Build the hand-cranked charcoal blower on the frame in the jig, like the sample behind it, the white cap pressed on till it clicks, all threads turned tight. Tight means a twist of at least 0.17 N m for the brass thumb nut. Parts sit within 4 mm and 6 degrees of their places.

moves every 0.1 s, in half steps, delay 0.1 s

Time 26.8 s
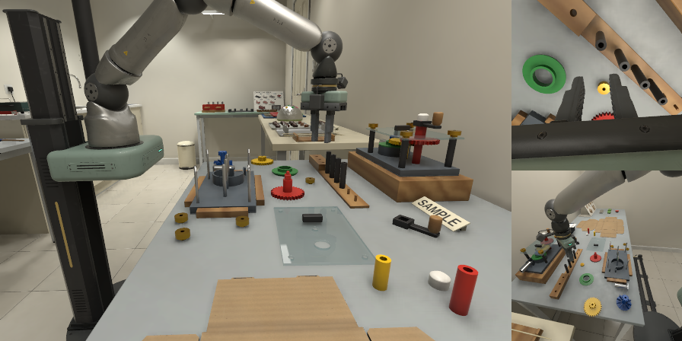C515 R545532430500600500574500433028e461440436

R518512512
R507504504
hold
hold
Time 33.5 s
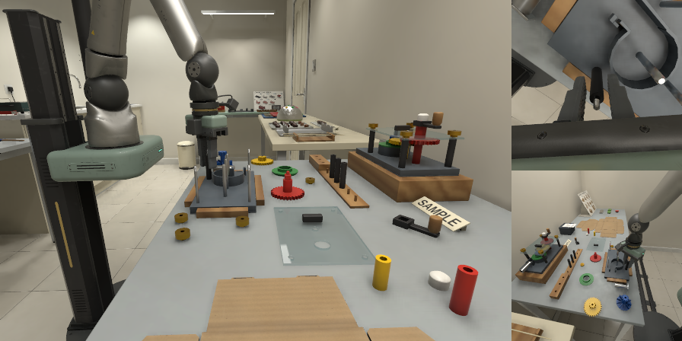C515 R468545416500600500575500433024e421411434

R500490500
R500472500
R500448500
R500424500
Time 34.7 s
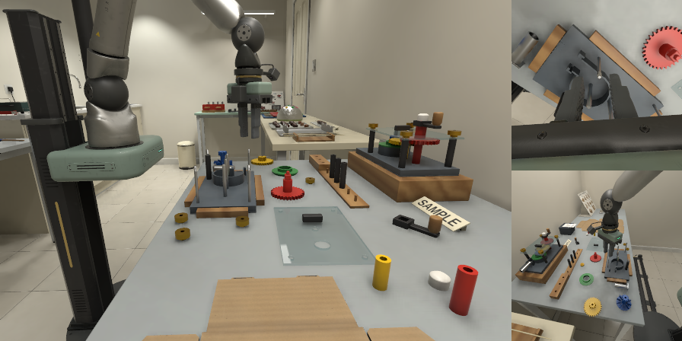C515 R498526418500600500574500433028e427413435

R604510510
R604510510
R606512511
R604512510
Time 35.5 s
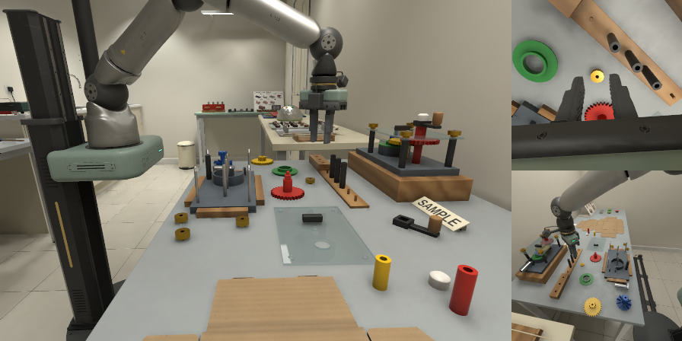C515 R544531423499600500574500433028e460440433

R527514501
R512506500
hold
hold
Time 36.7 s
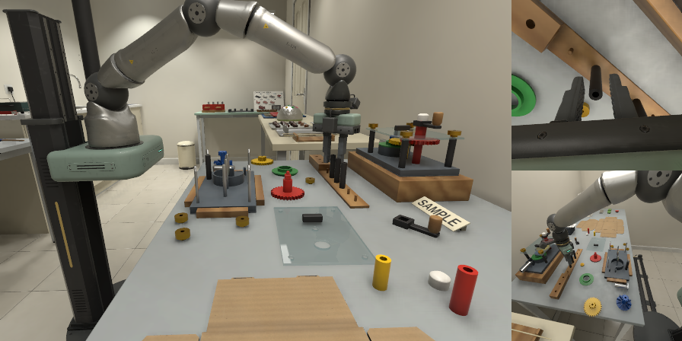C515 R551546423500600500574500433028e468452433

hold
R498498499500500500472
hold
R500500500
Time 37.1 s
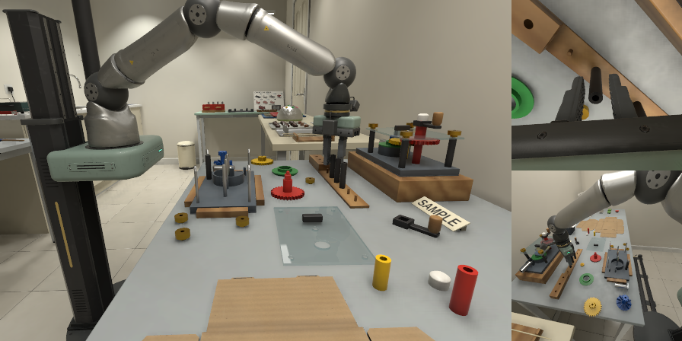C515 R551547423500600500575500433014e468453433

hold
hold
hold
R500484500
R498464499
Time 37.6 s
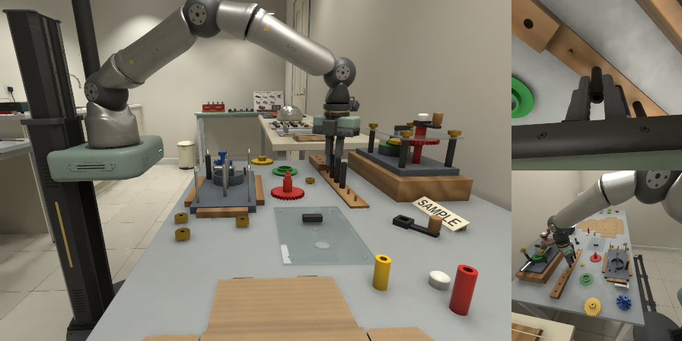C515 R551547423500600500575500433013e468453433

R491440500
R480428498
R451436493
R422452488
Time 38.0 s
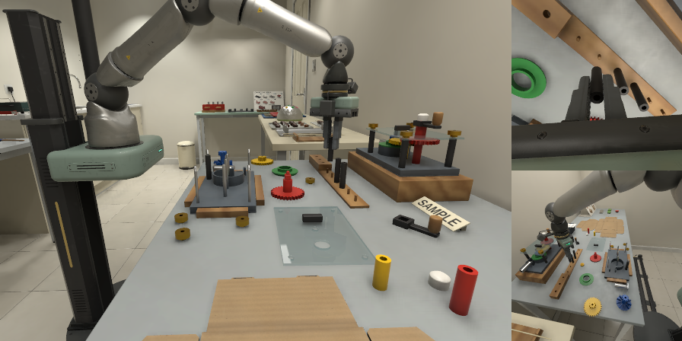C515 R548533423500600500575500433013e464446433

R406462488
R403468489
R402472486
R402472486
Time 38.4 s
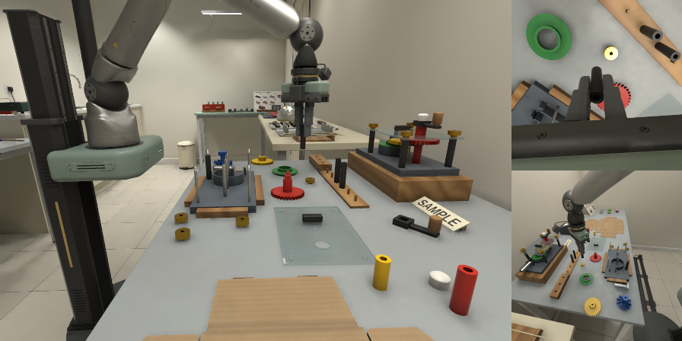C515 R527525420501600500575499433013e449428432

R403472489
R404476487
R408486488
R419498489
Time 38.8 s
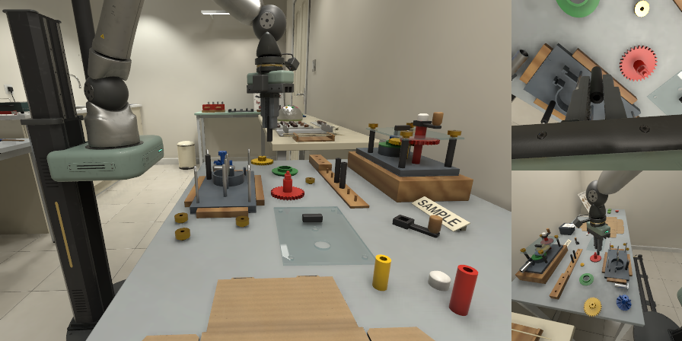C515 R505520418501600500575500433013e432415435

R442512493
R468520496
R488514498
hold
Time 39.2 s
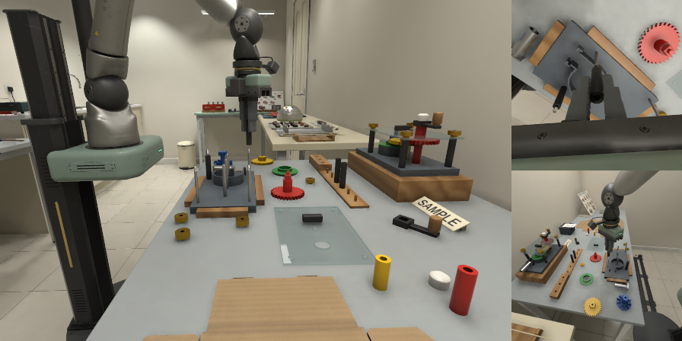C515 R494523416500600500575500433013e423411436

hold
hold
R502508501
R502516501
R502516501
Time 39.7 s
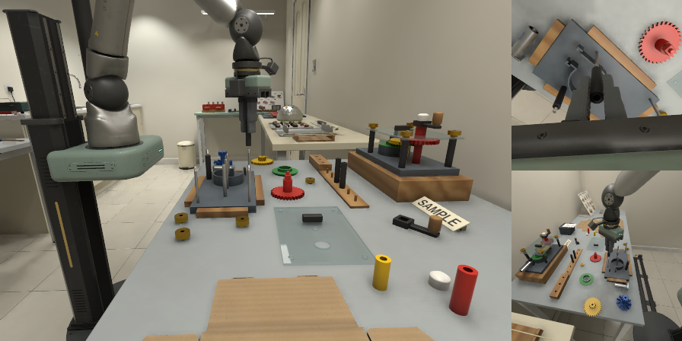C515 R494523416500600500575500433013e424411436

R500512500
R500508500
hold
hold
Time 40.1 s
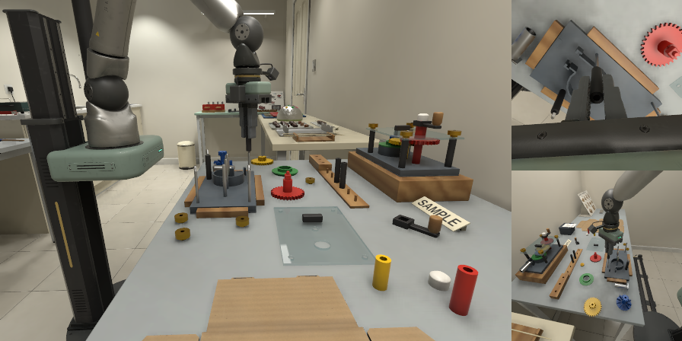C515 R494526416500600500575500433013e425412435

hold
R500514500
R500528500
R500536500
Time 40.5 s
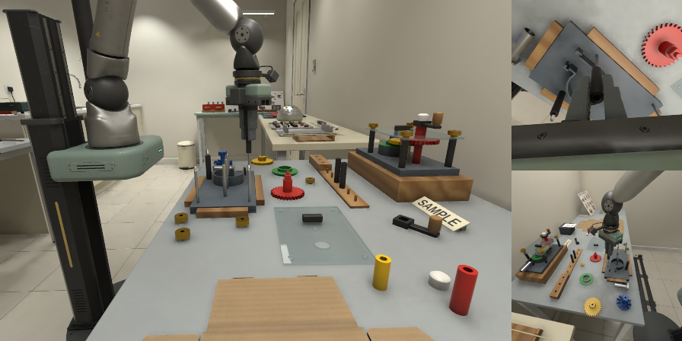C515 R494528416500600500575500433013e426412435

R500538500
R500540500
R500540500
R499538502
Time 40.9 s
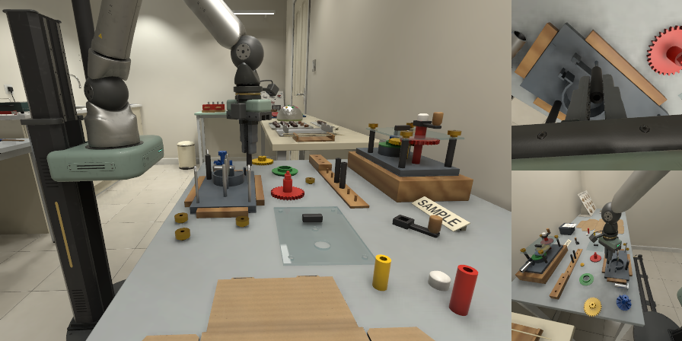C515 R494537416500600500575500433013e430415433

R500536500
R500528500
R500520500
R500510500
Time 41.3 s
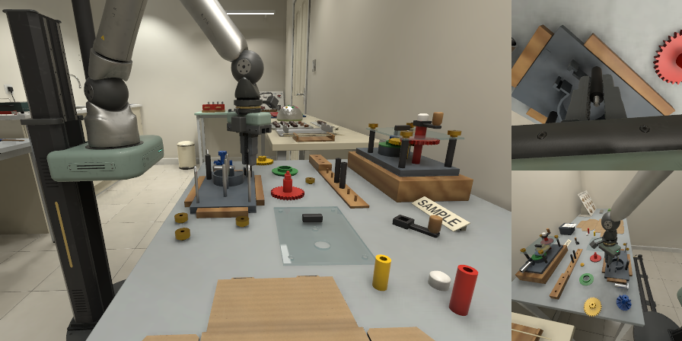C515 R494544416500600500575500433013e435418431

hold
hold
R500502500500500500511
hold
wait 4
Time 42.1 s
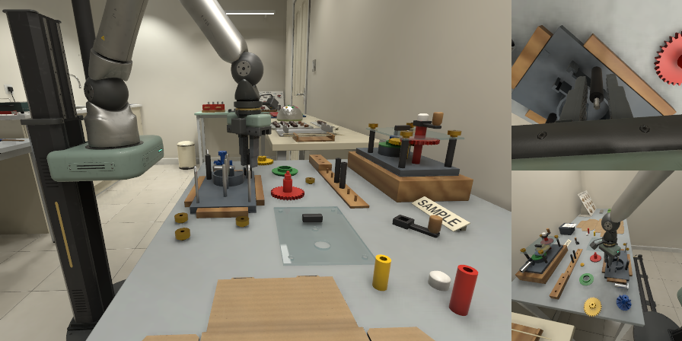C515 R494545416500600500575500433024e435419430

R500490500
R500474500
R500452500
R500428500
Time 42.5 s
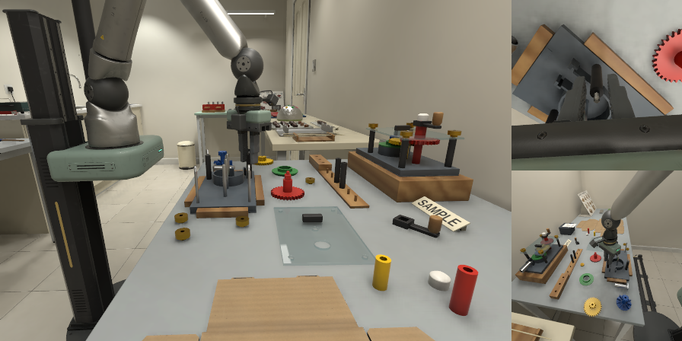C515 R494541416500600500575500433024e434418431

R522426498500500500504
R559446497
R589474497
R599496496
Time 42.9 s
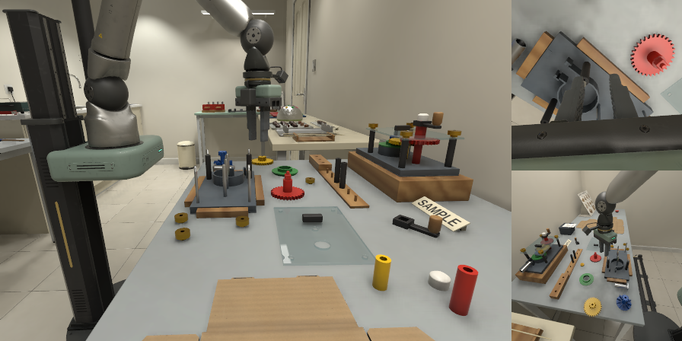C515 R503527416500600500575500433028e430415434

R602508493
R603512491
R602512493
R601512495
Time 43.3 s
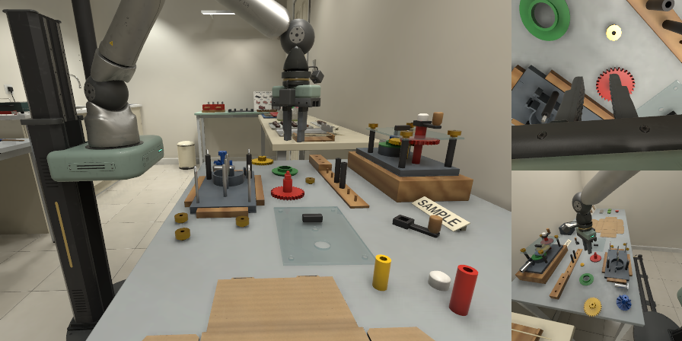C515 R526529415499600500575500433028e445426430

R598514493
R592518494
R574520495
R548520497
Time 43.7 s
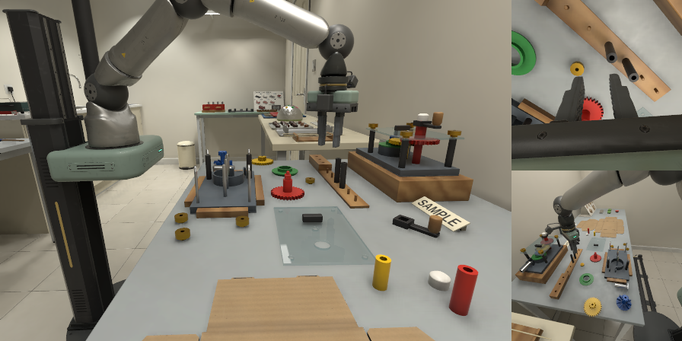C515 R547532413499600500575501433028e461443429

R526514499
hold
hold
hold
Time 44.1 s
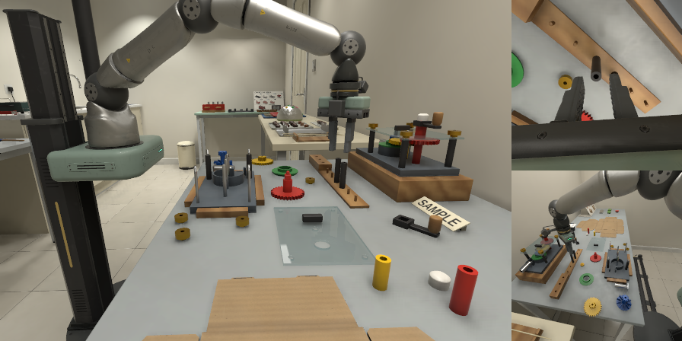C515 R551535413500600500575500433028e466451429

hold
R500516500
R498532499
R498540499
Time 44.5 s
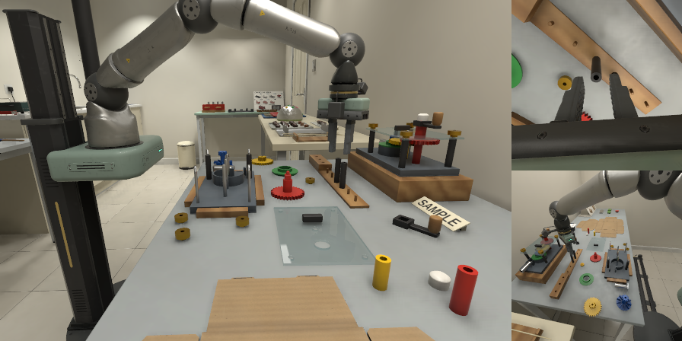C515 R551537413500600500575500433028e466451429

R498542499
R500540500
R500532500
R500516500
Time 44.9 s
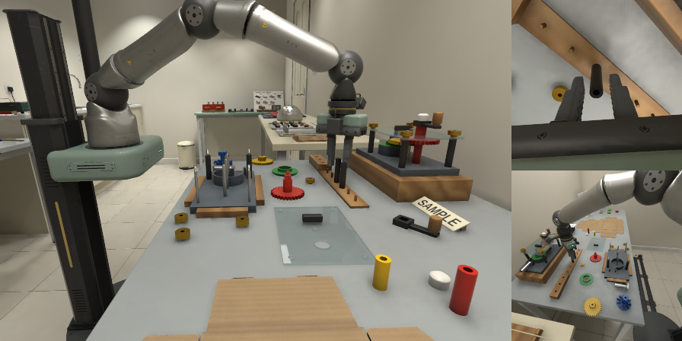C515 R551546413500600500575500433028e468454429

hold
hold
R500500500500500500472
hold
hold
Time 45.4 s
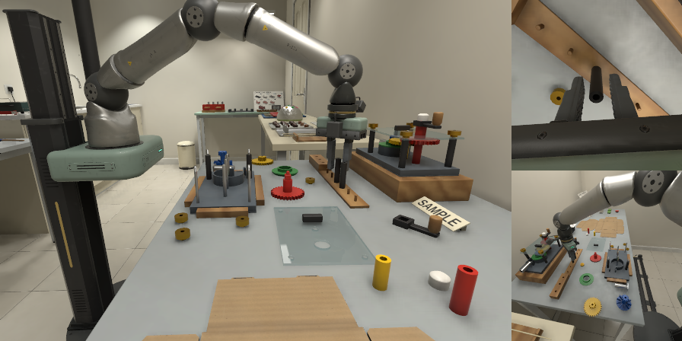C515 R551547413500600500575500433020e468455428

hold
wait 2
R500480500
R498458499
R486436492
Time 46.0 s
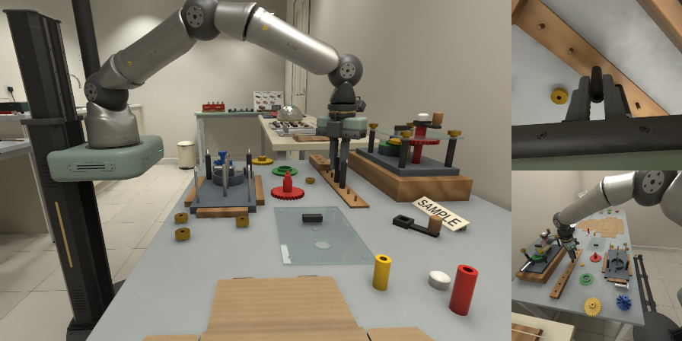C515 R551546413500600500575500433013e468455429

R470426481
R443436463
R423456450e437432469
R411468441
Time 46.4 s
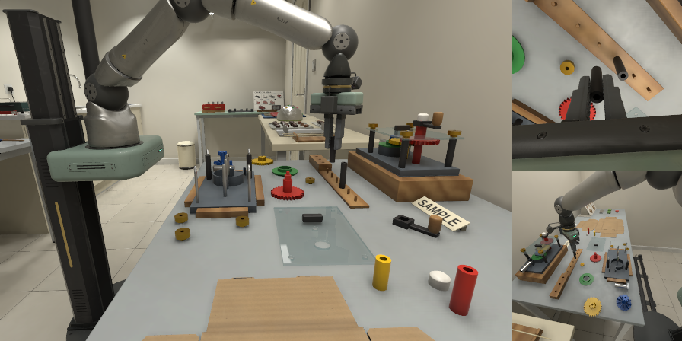C515 R544531408500600500575500433013e460443427

R408472439
R410472440
R410472440
R410474440
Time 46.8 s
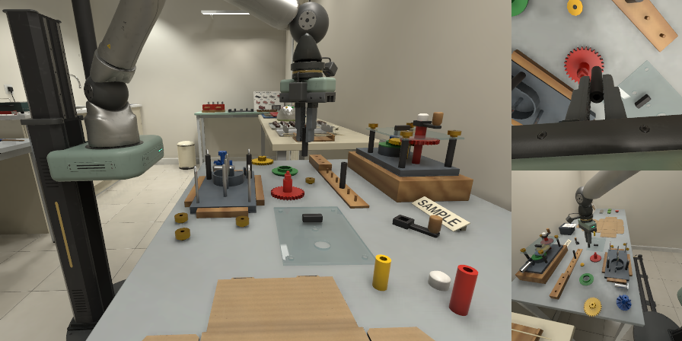C515 R524525395500600500575500433013e445430421

R410476440
R411486441
R419498448
R443512463
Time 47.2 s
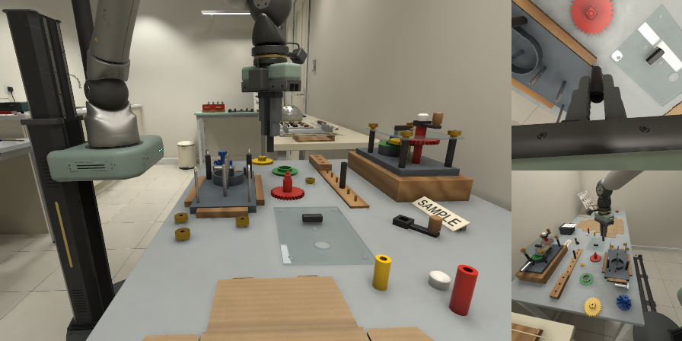C515 R504520382500600500575500433013e431421419

R468520480
R487514490
hold
hold
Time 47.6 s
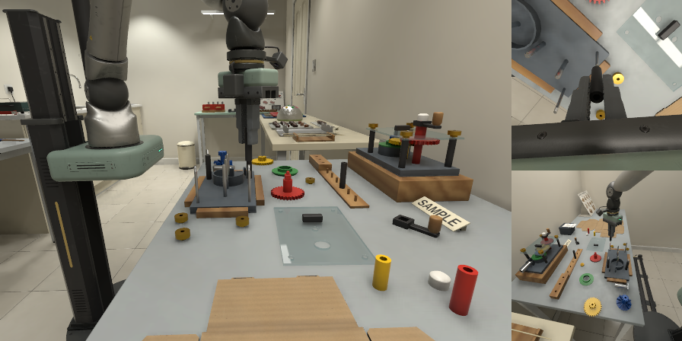C515 R495523376500600500575500433013e427420417

hold
R500508500
R501516498
R501518498
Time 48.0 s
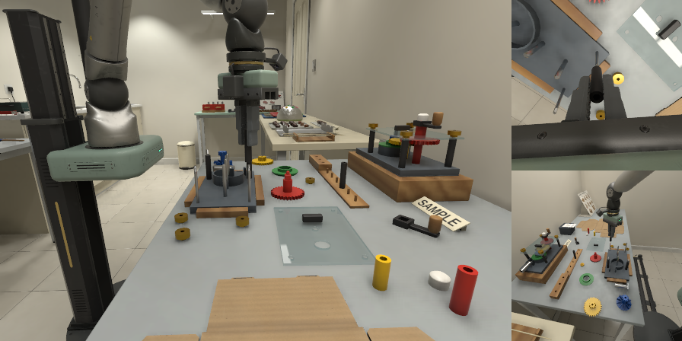C515 R495524376500600500575500433013e428420417

R500514500
R499508502
hold
hold
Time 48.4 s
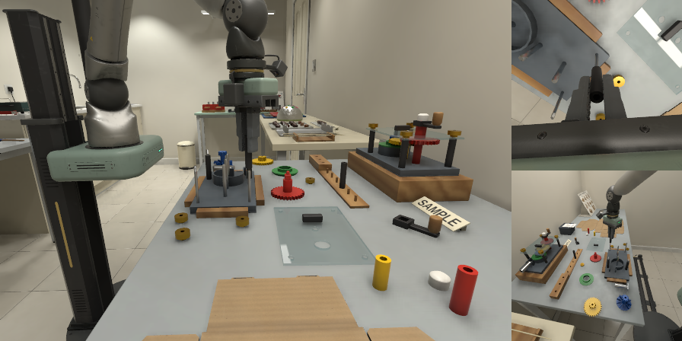C515 R495526376500600500575500433013e429421416

hold
R501514498
R501528498
R500536500
R499538502
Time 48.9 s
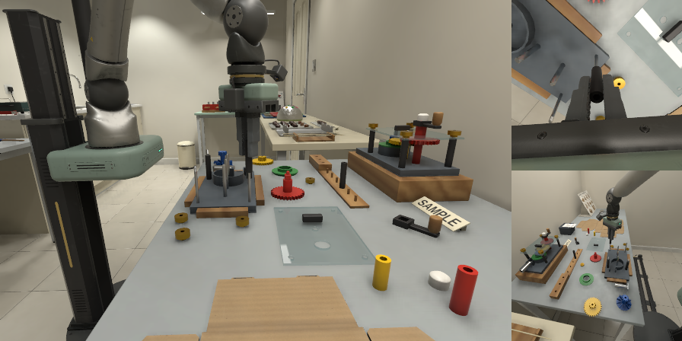C515 R495529376500600500575500433013e430422415

R500540500
R500540500
R500540500
R500536500
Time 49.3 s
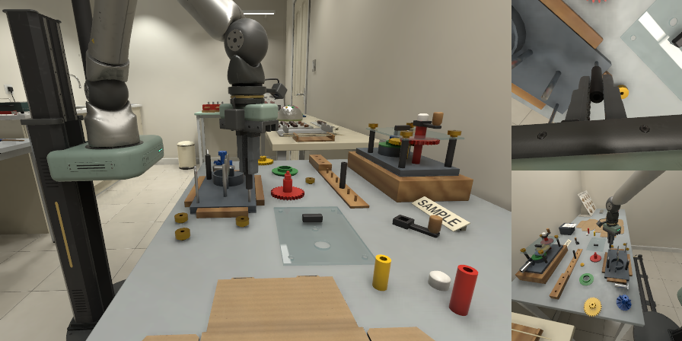C515 R495538376500600500575500433013e433425413

R500528500
R500518500
R500510500
hold
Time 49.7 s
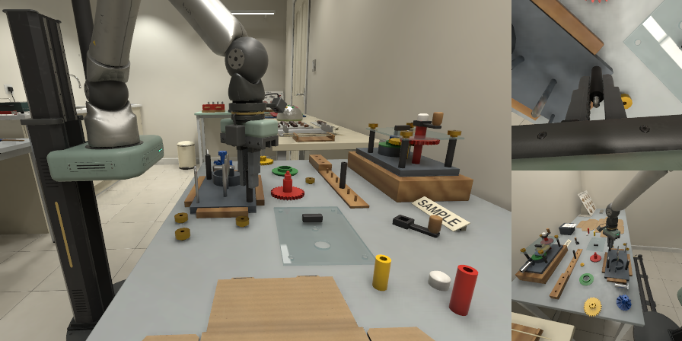C515 R495545376500600500575500433013e435428411

hold
R500502500500500500511
hold
hold
